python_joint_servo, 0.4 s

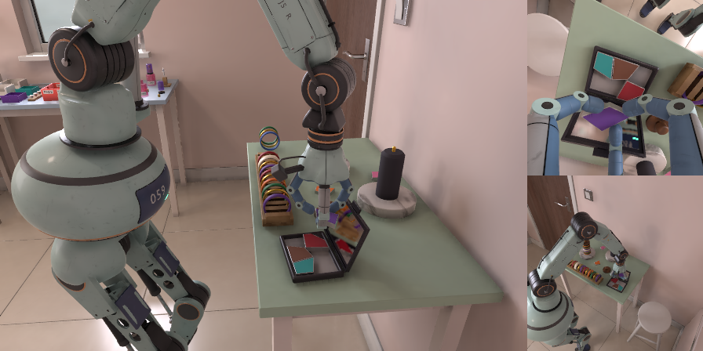R joints 9 33 109 2 31 -111, 448 -77 104, -1 0 -100, -17 99 0, 31, tips 0 -24 133, 16 10 131, -23 14 133. Torso joints 287. Base. Camera 480 -665 494, -20 86 -46, 98 22 -2
arm.servo_j([0.164, 0.584, 1.905, 0.039, 0.542, -1.939])
arm.gripper.move(0.031)
arm.move_thumb(0.000, -0.024, 0.133)
arm.move_index(0.016, 0.010, 0.131)
arm.move_middle(-0.023, 0.014, 0.133)
torso.move(0.287)
base.move(0.000, 0.000, 0.000)

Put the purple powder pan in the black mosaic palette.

arm.servo_j([0.167, 0.731, 1.887, 0.043, 0.412, -2.417])
arm.gripper.move(0.016)
arm.move_thumb(0.000, -0.021, 0.131)
arm.move_middle(-0.019, 0.010, 0.131)
